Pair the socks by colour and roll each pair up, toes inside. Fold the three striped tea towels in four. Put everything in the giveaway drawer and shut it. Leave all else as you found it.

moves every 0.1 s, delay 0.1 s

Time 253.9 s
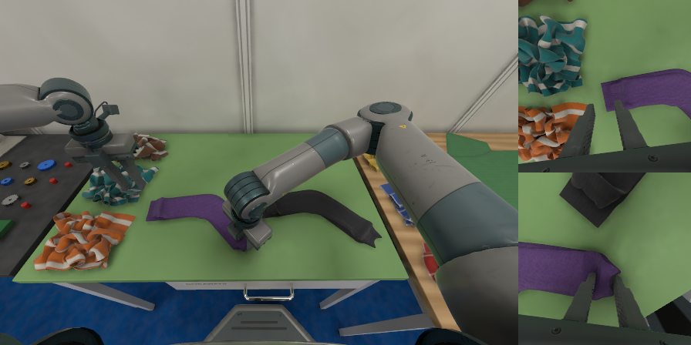C548 R493640311493600507569510429032e572563344 L411612340501600500599500512034e349532283 E500548

R495500504503500503490
R496500504501500502492
R496500504
R496500504500500500494
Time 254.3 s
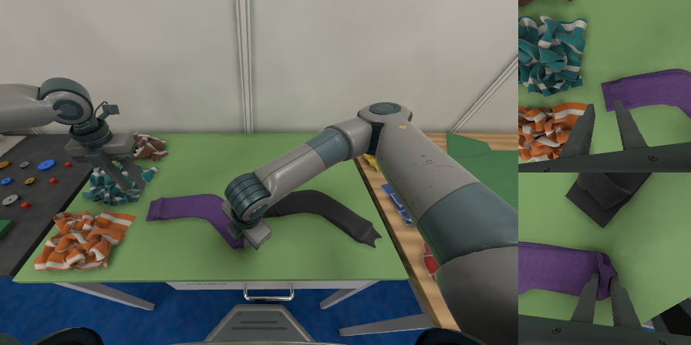C548 R491640312490599510569514429014e572563344 L411612340500600500599500512034e349532283 E500548

R497500504
R498500503
R499500502
hold
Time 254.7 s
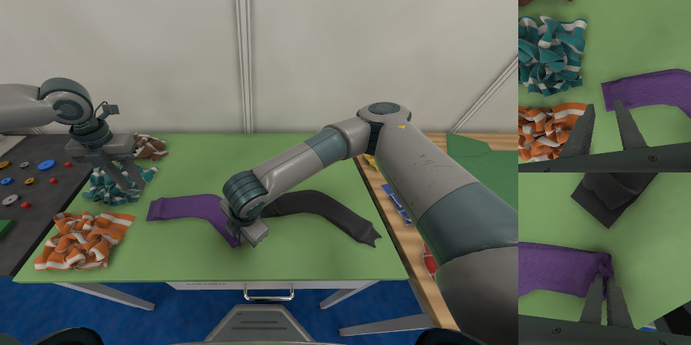C548 R490640313491599510569514429008e571563344 L411612340500600500599500512034e349532283 E500548

R500501500
hold
hold
hold
R501502499
hold
R501501499
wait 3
R501502499
hold
R501501499
hold
hold
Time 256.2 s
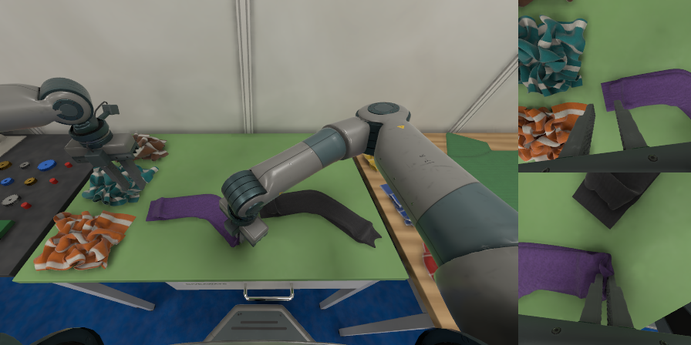C548 R490640314490599510569514429008e571563344 L411612340500600500599500512034e349532283 E500548

hold
R501502499
hold
R501501499
hold
hold
hold
R501502499
hold
R501501499
hold
hold
hold
R501502499
hold
R501501499
hold
hold
R501502499
hold
R501501499
hold
hold
R501502499
hold
R501501499
hold
hold
R501502499
hold
hold
R501501499
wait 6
R502499499498500498500
R502497499496500497500
R502495500495500495500
R501494501495500494500
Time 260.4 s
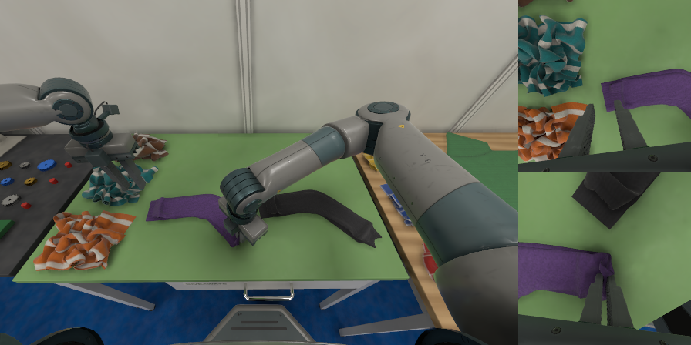C548 R490640314493600507569510428007e571562344 L411612340500600500599500512034e349532283 E500548

R500493501494500494495
R500493501494500494500
R499492501492500493500
R499492501490500491500
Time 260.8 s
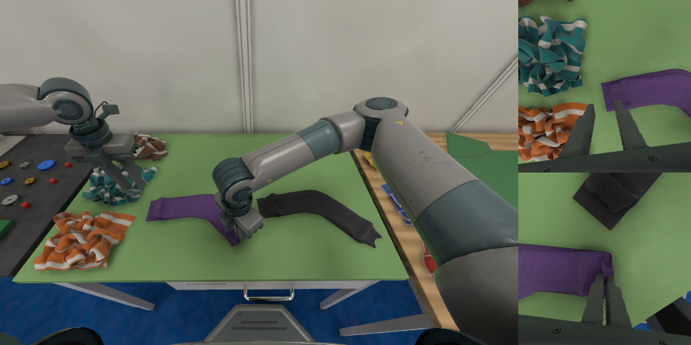C548 R490638314499600501569501428005e569560345 L411612340500600500599500512034e349532283 E500548

R499491502489500489500
R498491502488500488500
R497491503488500488500
R496491503488500488500
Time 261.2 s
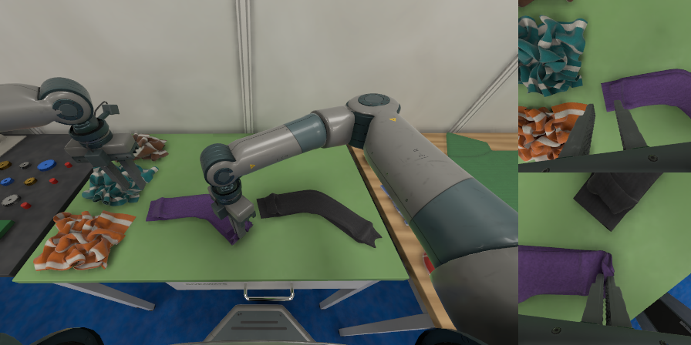C548 R489635315513598487568482429005e562558345 L411612340500600500599500512034e349531283 E500548

R496492503487500489500
R496493503487500489500
R496495503488500489500
R496497504488500489500
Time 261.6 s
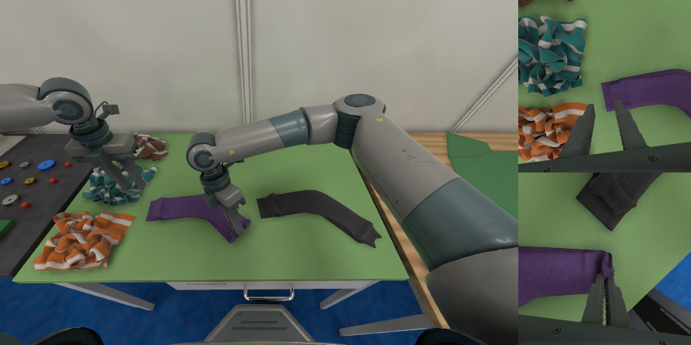C548 R487633316525593473565463433005e554559344 L411612339500600500599500512034e349531283 E500548

R496498504489500488500
R496499504489500488500e467501495
R496500504489500489500e467495495
R496501504489500489500e466497494
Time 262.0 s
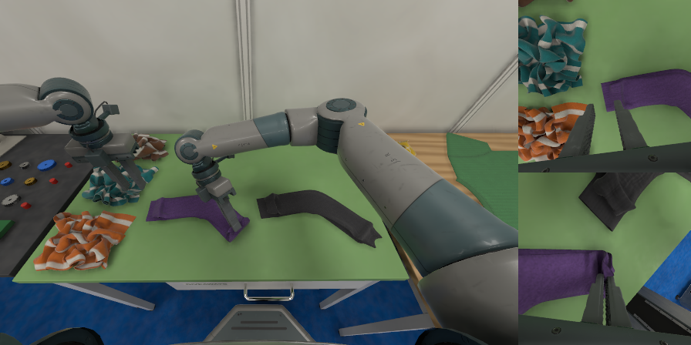C548 R486633318536586463559449438005e547561343 L411612339500600500599500512034e349532283 E500548

R495502505488500489500e464499492 Le501498501
R495502505488500489500e462501490
R495503506489500489500e461507488
R495505505489500490500e463514487
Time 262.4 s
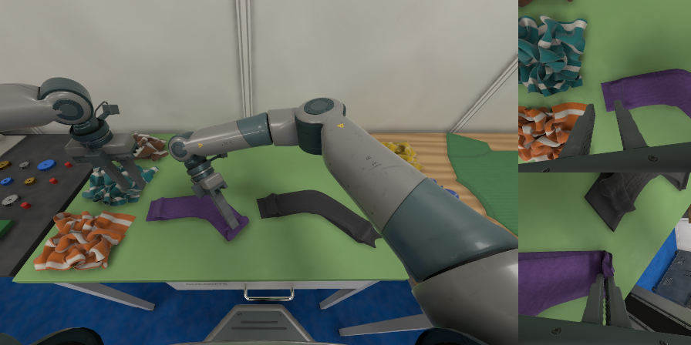C548 R484634320547574451551432447005e533560340 L411613339500600500599500512034e349531283 E500548

R497504503492499493500
hold
hold
R501499499500500499500
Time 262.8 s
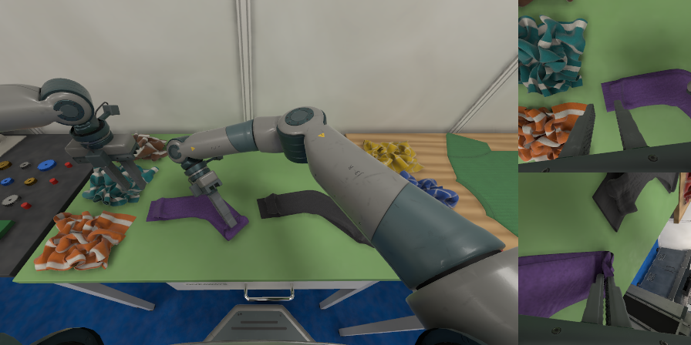C548 R483635321551567447547426452005e528563338 L411613339501600500599500512034e349531283 E500548

hold
hold
R500502501
R499505502
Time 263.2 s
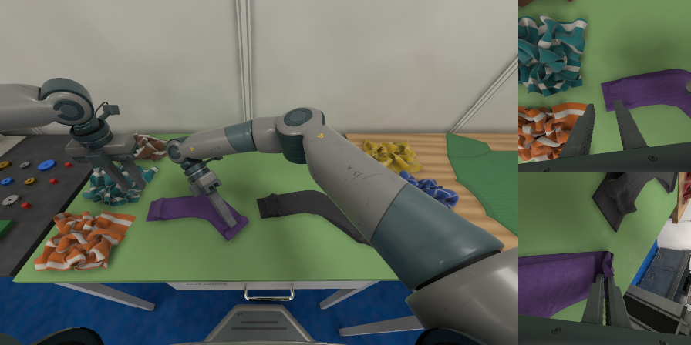C548 R483636321552567446546426452005e527563338 L411612339500600500599500512034e349531283 E500548

R499506502
R499505501500500500510
R500502499500500501505
R502499498500500501505
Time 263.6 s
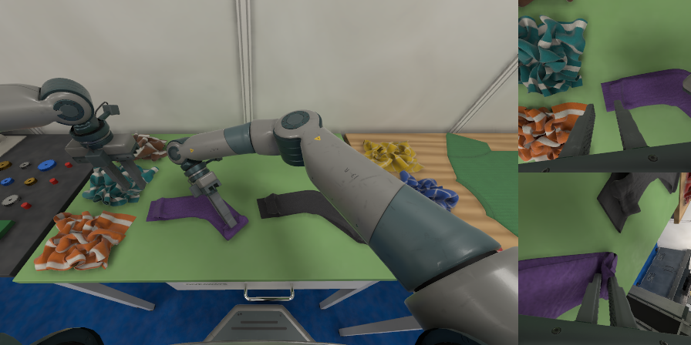C548 R482637322552566446546425452014e526564337 L411612339500600500599500512034e349531283 E500548

R503497496
R504496496501500500511
R505495495
R504496496
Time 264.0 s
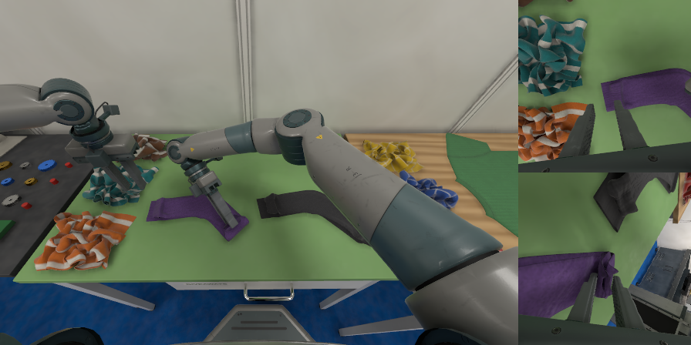C548 R483636321552567446546425452027e526564338 L411612340500600500599500512034e349531283 E500548

R502495498501501501500
R499494502502501502500
R495494506503500503500
R491495509504500504500
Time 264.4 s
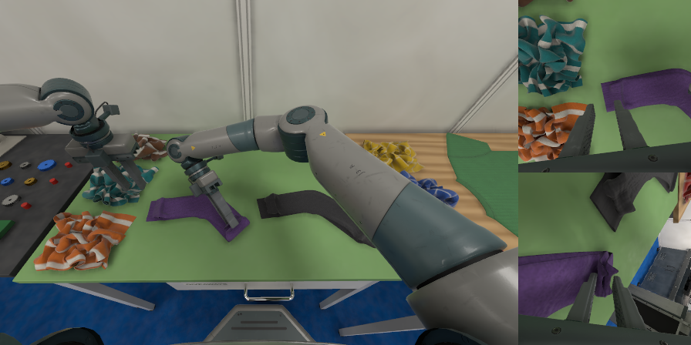C548 R483635321551568447547427451028e528562338 L411612339500600500599500512034e349531283 E500548

R489496511504500504500
R489495511504500504500
R491494510503500503500
R493493508504500504504
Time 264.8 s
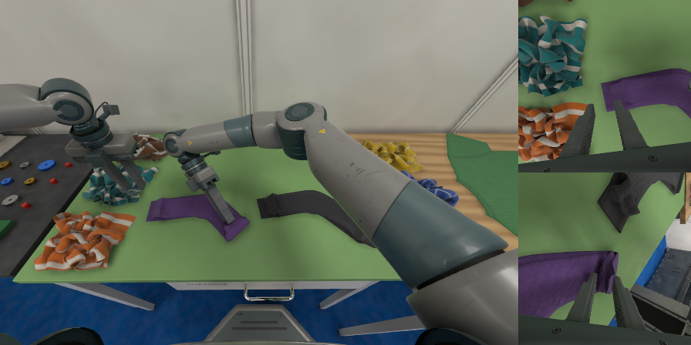C548 R479633325548572450550431448028e527560338 L411612339500600500599500512034e349531283 E500548

R495493505506500506500
R497491503509500509504
R498488501512500511500
R499484501513500512504
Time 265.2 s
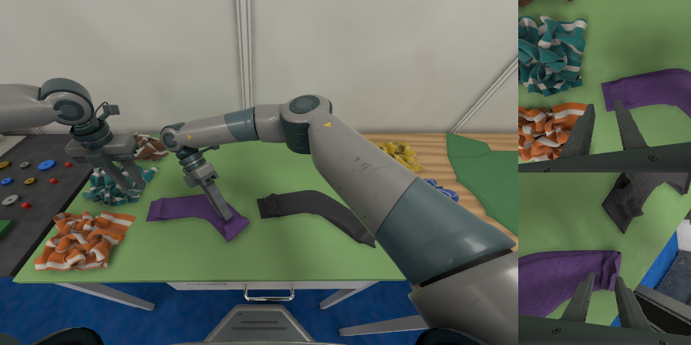C548 R478631327542580457555440442036e531555340 L411613339501600500599500512034e349531283 E500548

R500481499513500512500
R501480498512500512500
R502484498508500509500
hold
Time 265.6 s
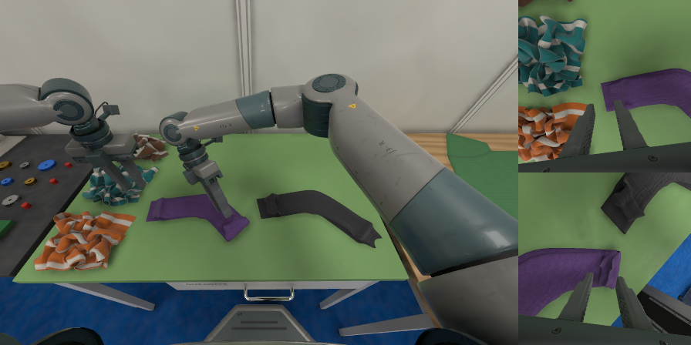C548 R477625327531590468562456435040e540546342 L411612339501600500599500512034e349531283 E500548

hold
hold
hold
hold
R512493501505500504503 L502498498501501500500
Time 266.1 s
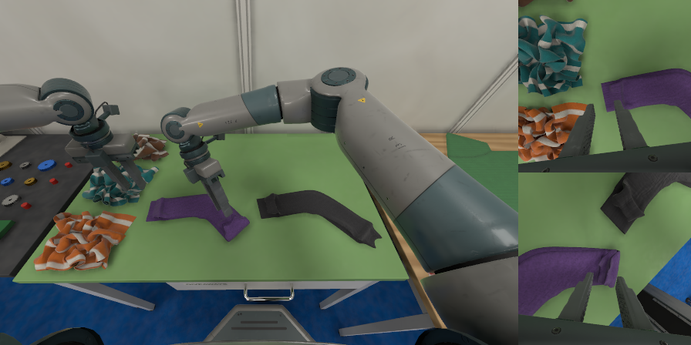C548 R478624327529591469563457435040e541545343 L411613339501600500599500512034e349531283 E500548

R523487503509500508504 L503499498501503500503
R532481505512499511500 L505499498
R536479506513499513500e562472503 L507499497500504501500
R537480505513499513500e562472499 L508500497500504501500
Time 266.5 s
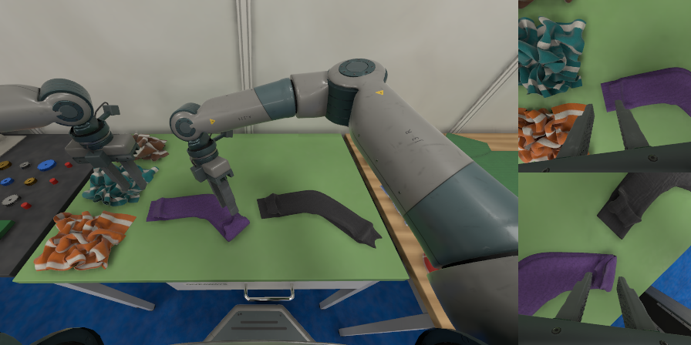C548 R484621328522595478566469432044e556539344 L412613339501600500600499510037e349531283 E500548

R538481505513499513504e564475496 L509500496500504501500
R539483504513499513500e565481493 L510501495500504500500
R540485503514499513500e569488491 L512500495500504500503
R541488503514499513500e570493488 L514501494500504500500
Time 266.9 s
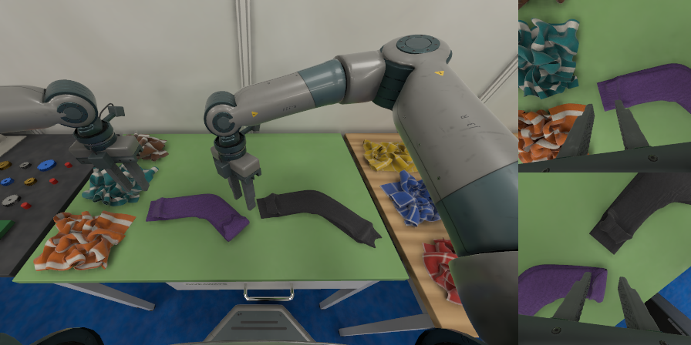C548 R496615330507599493570490429048e577531343 L414613338500600500600500505038e350530285 E500548

R542492502513499512503e568497485 L515501494500504500500
R544495502508499508500e563498483 L519502492500507501500
R547497500 L523502491501511502500
R551499498 L532503488501514502500
